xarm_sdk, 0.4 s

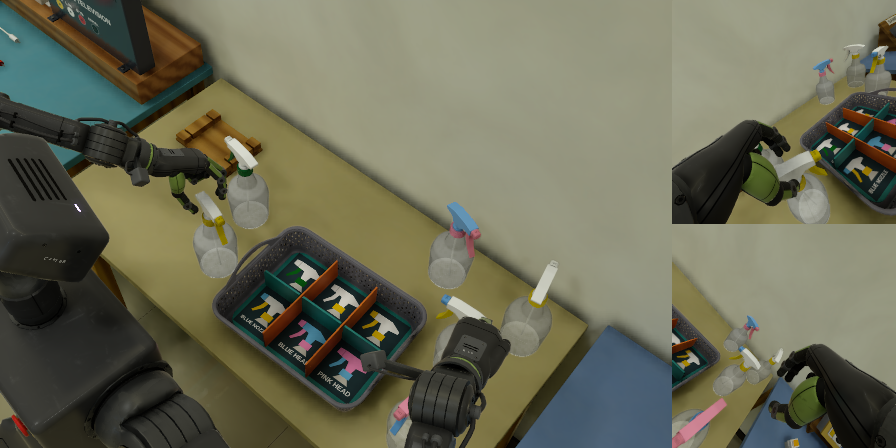R 443 -365 352, 29 1 -96, 90 34 28, 36, tips 15 21 124, 24 73 126, 6 73 125, -10 40 66, -21 39 60. L 400 221 220, 11 -32 -94, -97 17 -17, 42, tips 14 -18 125, 23 -75 125, 7 -75 125, -10 -40 66, -21 -39 60. Base. Camera -43 -572 1313, 43 43 -80, 73 -69 2
right.set_servo_cartesian([443.2, -365.4, 351.9, 163.8, 5.3, 109.1])
right.set_gripper_position(323)
right.move_thumb(15.1, 21.2, 124.4)
right.move_index(23.6, 72.7, 125.5)
right.move_middle(6.0, 72.6, 125.4)
right.move_ring(-10.3, 39.9, 66.1)
right.move_little(-21.3, 38.8, 59.5)
left.set_servo_cartesian([399.5, 221.0, 219.6, -169.6, -17.0, -103.2])
left.set_gripper_position(370)
left.move_thumb(14.4, -18.1, 124.7)
left.move_index(23.5, -74.8, 125.3)
left.move_middle(6.6, -75.0, 125.4)
left.move_ring(-10.0, -40.1, 66.0)
left.move_little(-21.2, -38.9, 59.6)
base.move(0.0, 0.0, 0.0)

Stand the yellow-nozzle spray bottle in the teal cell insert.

right.set_servo_cartesian([443.4, -365.2, 351.8, 163.8, 5.3, 109.1])
right.set_gripper_position(318)
right.move_thumb(15.3, 21.2, 124.4)
right.move_index(23.7, 72.7, 125.1)
right.move_middle(5.9, 72.8, 125.4)
right.move_ring(-10.4, 40.0, 65.9)
right.move_little(-20.9, 38.9, 60.0)
left.set_servo_cartesian([398.1, 218.9, 197.4, -169.6, -17.1, -103.2])
left.set_gripper_position(371)
left.move_thumb(14.5, -18.0, 124.7)
left.move_index(23.4, -74.8, 125.3)
left.move_ring(-10.1, -40.1, 65.4)
left.move_little(-20.9, -38.8, 59.6)
base.move(-0.1, 0.0, 0.0)
